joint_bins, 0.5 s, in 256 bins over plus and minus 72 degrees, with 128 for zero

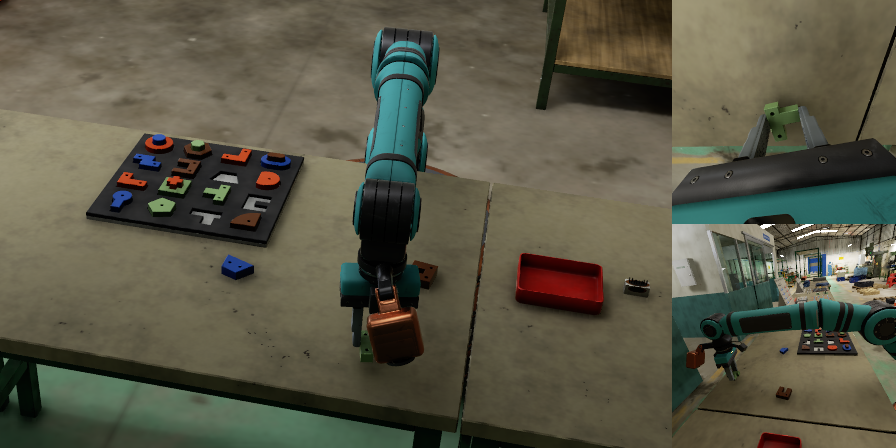R joints 2 39 53 0 88 -8, 1025 -34 49, 0 0 -100, -10 100 0, 41. Camera 2238 -69 1040, -84 -2 -55, -7 100 6

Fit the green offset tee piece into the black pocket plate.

138 111 154 128 119 165 73
